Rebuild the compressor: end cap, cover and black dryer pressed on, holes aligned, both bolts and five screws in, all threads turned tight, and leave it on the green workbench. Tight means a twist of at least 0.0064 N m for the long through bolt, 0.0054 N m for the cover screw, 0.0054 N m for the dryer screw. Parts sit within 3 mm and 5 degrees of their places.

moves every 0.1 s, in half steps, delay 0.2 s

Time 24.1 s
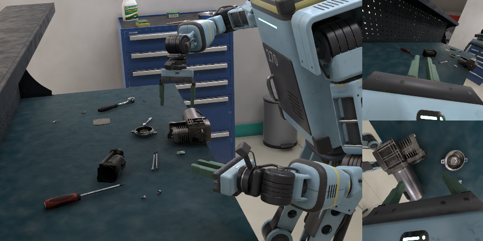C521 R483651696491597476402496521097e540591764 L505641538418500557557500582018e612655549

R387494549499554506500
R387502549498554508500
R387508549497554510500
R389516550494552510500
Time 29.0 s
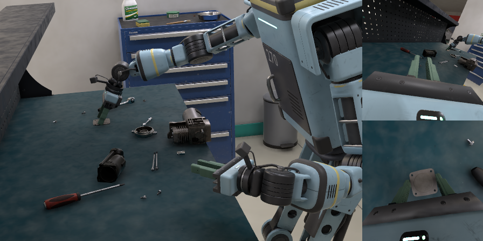C521 R410678730453588492484500599064e510611729 L505641538418500557557500582018e612655549

hold
hold
hold
R501472498
R505446499
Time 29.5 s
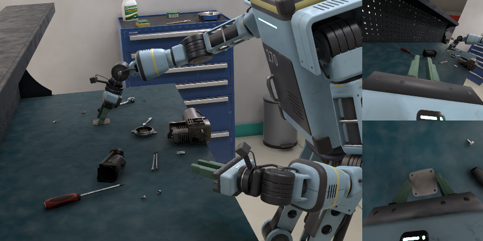C521 R410678730453588492484500599064e510611729 L505641538418500557557500582018e612655549

R528446496
R554460488
R576470482
R592476478
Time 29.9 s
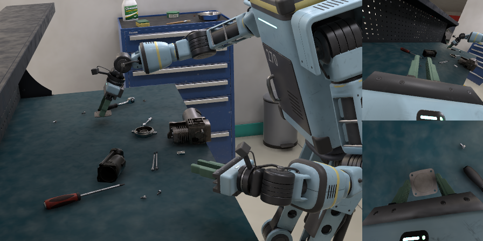C521 R414668729453588493484500599064e514608736 L504641538418500557557500582018e612655549

R603480475498500499500
R610480472
R614478473498500499500
R616476474
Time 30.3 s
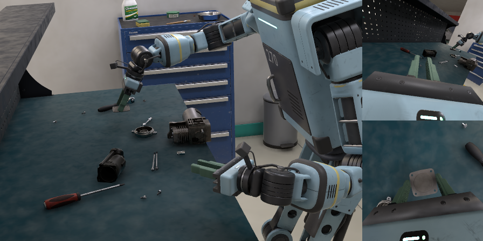C521 R438662723453588493484499599064e533603756 L505641538418500557557500582018e612655549

R616476474
R615476471498500499500
R615476471
R614476473498500499500
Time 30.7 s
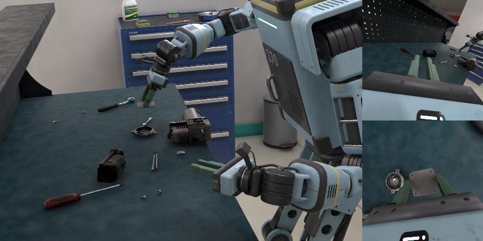C521 R463656716453588493484499599064e547589767 L505641538418500557557500582018e612655549

R589482479
R543492491
R508498498
hold
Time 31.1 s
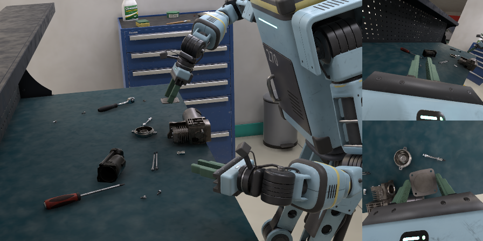C521 R481653712453588493484500599064e553578770 L505641538418500557557500582018e612655549

hold
hold
hold
B500498500
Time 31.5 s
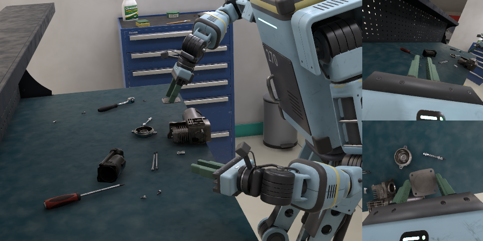C521 R481653712454588492484500599064e554577770 L505641538418500557557500582018e612655549

B499495501
B498492502
B497489503
B496486504
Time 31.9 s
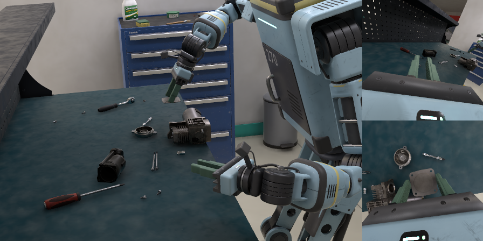C521 R481653713454588492483500599064e553577772 L505641539418500557557500582018e612655551

B496483504
B496480505
B495477506
B494475506
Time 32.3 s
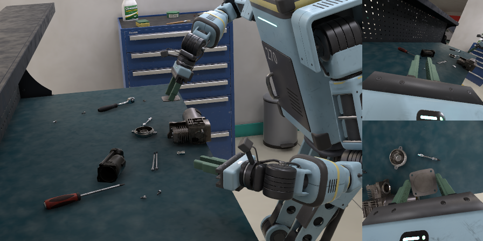C521 R480652719454588492482500598064e552577779 L507641546417500556556500583018e614655559

B493473507
B493470507
B493468508
B492467508
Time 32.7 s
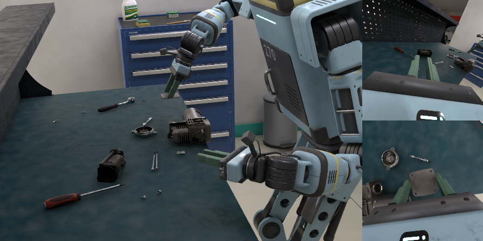C521 R479652729454588491480500598064e550577790 L509641556416500554554500584018e616655572

B492465509
B491464509
B491463509
B491462509
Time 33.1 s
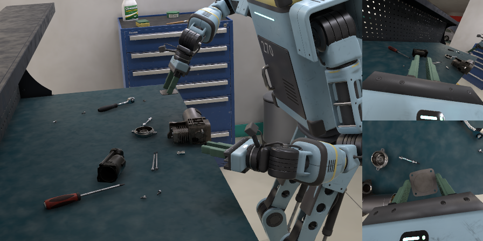C521 R477652740454588490478500597064e547577801 L512641568415500552552500585018e618655584

B491461510
B491461510
B491462510
B491462510
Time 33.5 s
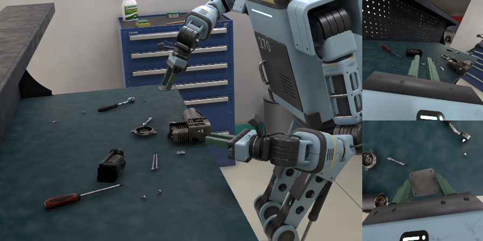C521 R475653756454588488475500597064e542577821 L515641585413500549549500587018e621655606

B491462509
B492463509
B492465509
B492466509
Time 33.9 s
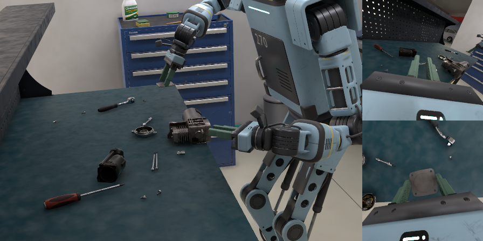C521 R472653770455588487472500596064e537577837 L517641600412500547547500588018e622655624

B492467508
B493469507
B493471507
B494474507
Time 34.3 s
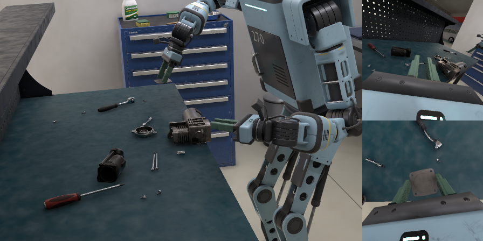C521 R470653780455588486470500595064e534577847 L518641612411500545545500589018e623655636

B494476506
B495479505
B496481505
B496484504
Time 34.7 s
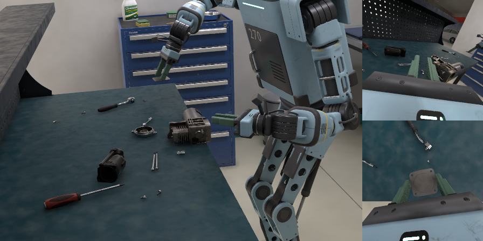C521 R467653790455588485468500595064e529577860 L519641623410500543543500590018e624655652

B497488503
B498491502
B499494502
B499497501
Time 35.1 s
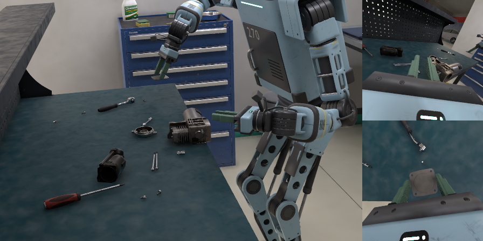C521 R466653795456588484467500594064e528577865 L520641628409500542542500591018e624655657

hold
hold
hold
hold
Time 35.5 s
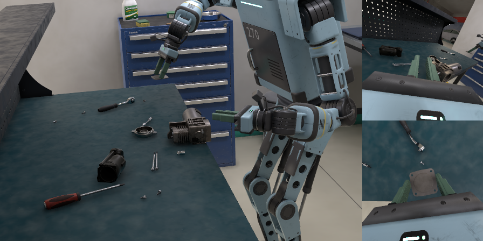C521 R466653796456588484466500594064e527577866 L520641629409500542542500591018e624655659

R501498491497498498500 L496498507500500500527
R509490445484492488500 L477494542502504504500
R516482395469488477500 L459490580505510508500
R519478371461484472500 L448488595506512510500
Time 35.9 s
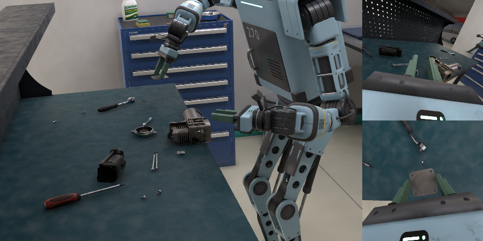C521 R467652790459589478464506593064e526579865 L518641633410499543543500590040e623655660

R520476370459482471500 L448488595506512510500e463510546
R521474371459482471500 L450488596507512509500
R521472371459484471500 L451486597507512509500
R523472372459484471500 L450486596506512510500
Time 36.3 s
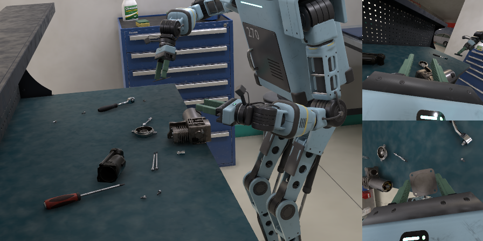C521 R470646762483584448458542581064e517596858 L507638654414490551551499586045e616657670

R522470373461484472500 L450488596506512510500e459502545
R521468375461484472500 L450488596506512510500e465500531
R521468375461484472500 L450486596507512509500e471500513
R521468375459484471500 L451486594507512509500e470500503
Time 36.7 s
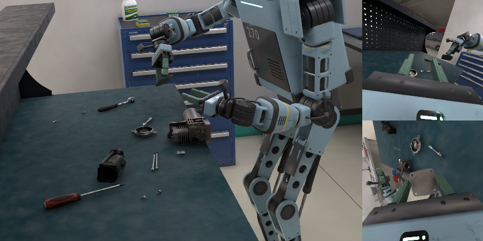C521 R475640734508565424462572558064e508613842 L496635676420481557559500581045e608658678

R523468376459484471500 L455490587505510508500e469500500
R521466380461484472500 L473494554501506505500e478500501
R520468388463484476500 L492498516e493500500
R513478431477490484500
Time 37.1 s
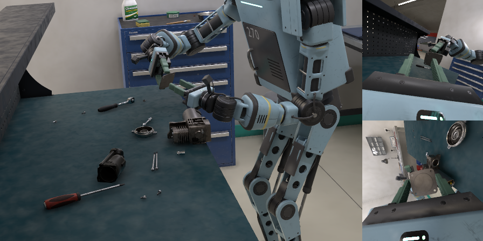C521 R478632707529534411475593527064e503627819 L488632694426474562564500577045e602658679

R504492477
hold
hold
hold
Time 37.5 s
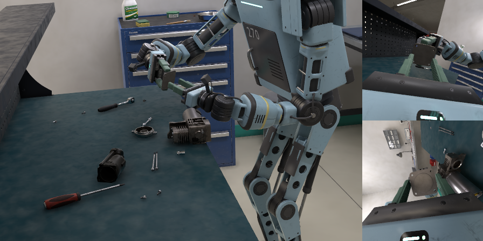C521 R480630698535522409480597516064e503631810 L488632694426474562564501577045e602658679

hold
hold
hold
L486498515e492500493
L475498527503498499500e487500487
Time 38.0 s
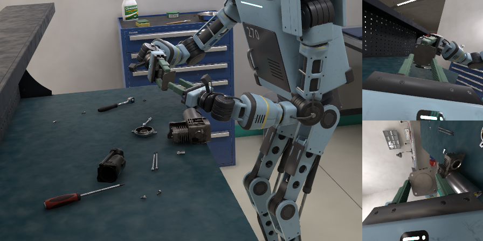C521 R480630698535523409480597517064e503631810 L488632693426474562564501577045e602658679

L479498520e492500490
hold
hold
hold
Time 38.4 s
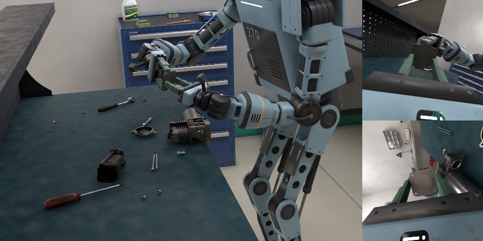C521 R480630698535523409480597517064e503631810 L484632697425474561564499577045e600658678

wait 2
L499500502
L496498502
L493498503
L492498505498500499500
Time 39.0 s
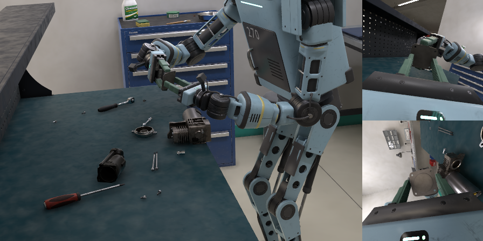C521 R480630698535523409480597517064e503631810 L484632698425474561564499577045e599658678

L494498506
L495498504
L495498504
R500500500 L500500500
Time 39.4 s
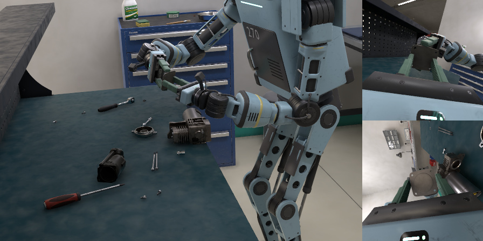C521 R480630698535523409480597517064e503631810 L483631698425475561563500577045e598657677

hold
hold
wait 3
L503500499499500502533
L504500498
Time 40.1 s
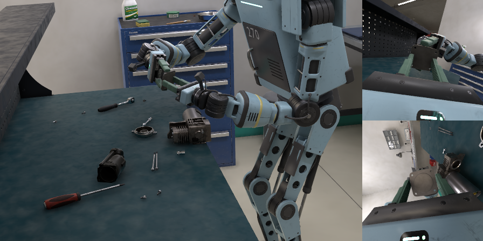C521 R480630698535523409480597517064e503631810 L483631698425475561563500577045e598657677

L504500498
hold
hold
hold
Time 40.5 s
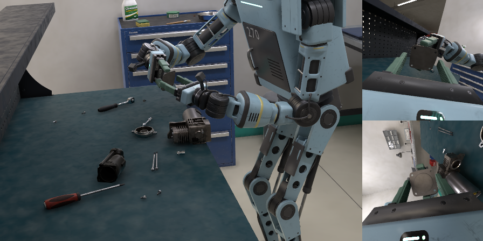C521 R480630698535523409480597517064e503631810 L483631698425474561563501577078e599658677

L497500501
L496498502
L495498504
hold
L499500502
hold
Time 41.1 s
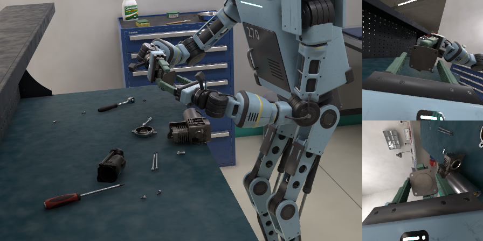C521 R480630698535523409480597517064e503631810 L483631699425474561563501577078e598657677

hold
L498500499500500500460
L497498501501500498460
L500498500501500498460
L500500500500500500490
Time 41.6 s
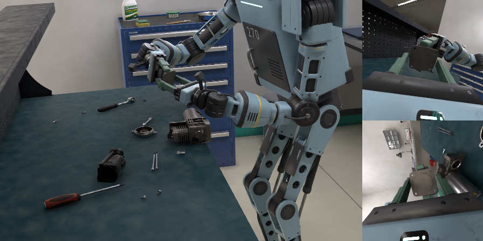C521 R479630698535523409481597517064e503631810 L482631699425475562564500577065e598657677

L498500499500500500490
L498500499500500500490
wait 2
R502500501500500500520
R499500502
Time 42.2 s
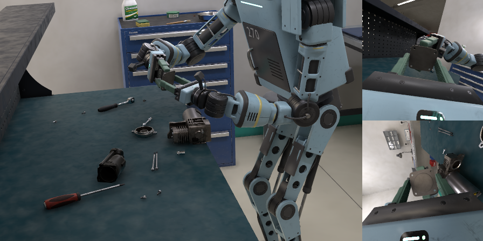C521 R479630698535523409480597517064e503631810 L482631699426475562564500577064e598657677

hold
R496498502
R497498510
R494496518
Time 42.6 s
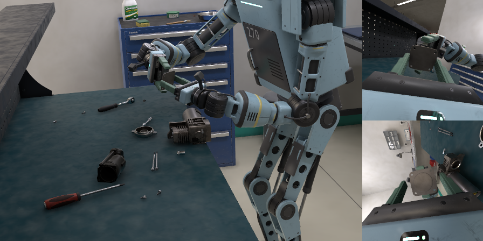C521 R479630698535523409480597517084e503631810 L482631699425475562564500577064e598657677

R489494526 L507502497
R485490533 L511504493
R486492531 L517504487
R490494524 L519506483
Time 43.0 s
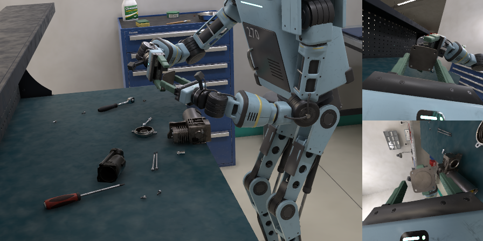C521 R477629703535523409480597517084e503629814 L483631698425475562564500577064e599658677

R495496513 L513506489
hold
hold
R500500500
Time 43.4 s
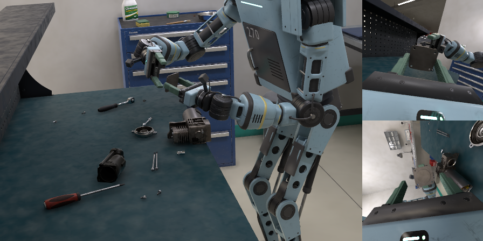C521 R476627707535523409480597517084e504629816 L486632696425475562564500577064e602658676

L504496498500498500500
L530476485499488497500
L553458473499478495500
L540468480500484496500e553498497
L513488494501494498500e522500476
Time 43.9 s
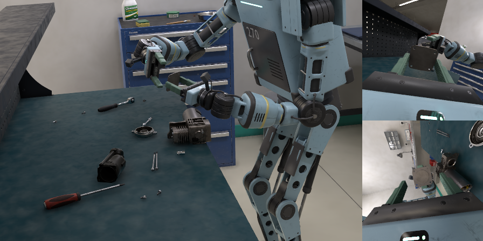C521 R475627707535523409480597517084e504629816 L490629693421476557559500581064e610658677

Le508500463
R499512483511504502460 L513498494499492497500e527498474
R502540445536512505460 L553490478498474492500e576488517
R506564415558518512460 L585498467496458488500
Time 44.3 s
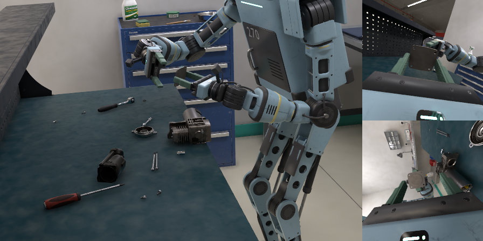C521 R475628707534524409480596518084e503628816 L494626691418478552554499584064e614657671

R506568408565520513460 L591524461494454487500
R501570412565522513460 L582556465497458486500e623448532
R498564417563522512461 L566572472497464489500e606452468
R500558423558520512500 L554576476496470491500e579460410
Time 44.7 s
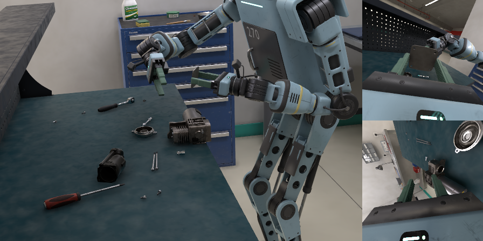C521 R477641689521561424480579558031e491619798 L511629684404487525526498597064e641649681

R502552438548516510500 L546578478496476491500e546468369
R503548453537514508500 L540578480497480493500e521474382
R503550464529512506500 L537586480498480492500e509482426
R504554474520506505500 L538590483497480493500
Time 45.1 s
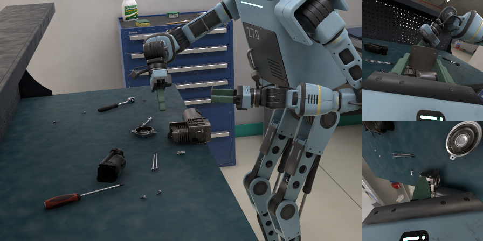C521 R477654673508588452485548586000e489611772 L523645679400495505505499600064e653641658

R505562487512504503500 L531596483498482492500
R505560496 L506580482499484495500
R503552499 L488558486499488497500
R502528501 L488528493499494497500
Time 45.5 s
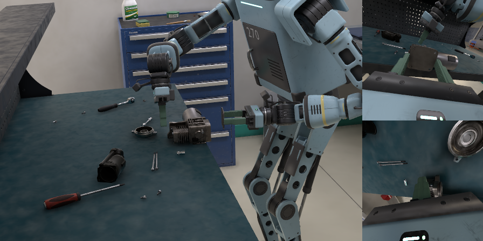C521 R477665668504593464489536593000e492612763 L530663676400499493493501600064e653640653

hold
hold
hold
hold
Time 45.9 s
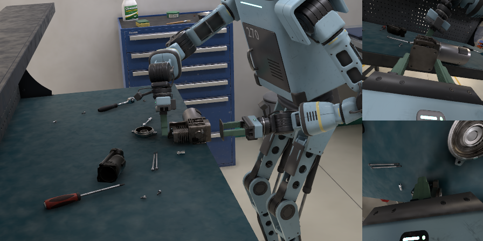C521 R478672668504593465489536593000e494615762 L528671674401501487487502599064e650643655

R504500500
R511500502
R513500501
R513500501
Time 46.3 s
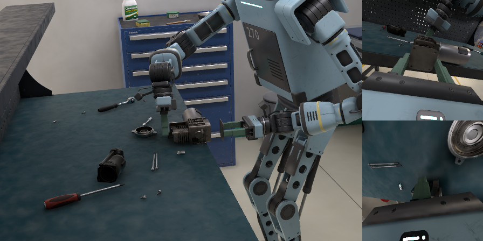C521 R479672669504593464489536593000e494615763 L528670674401501487487502599064e650643655

R511500502
R500500500
hold
hold
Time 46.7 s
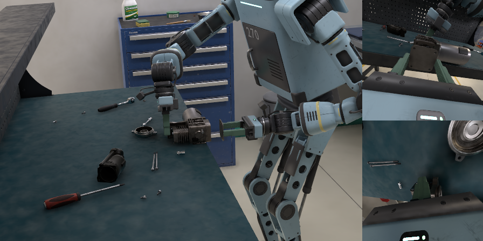C521 R480672669504593465489536593000e494615763 L528670674401501487487502599064e650643655

hold
hold
hold
L487498499
L473498498503502499500
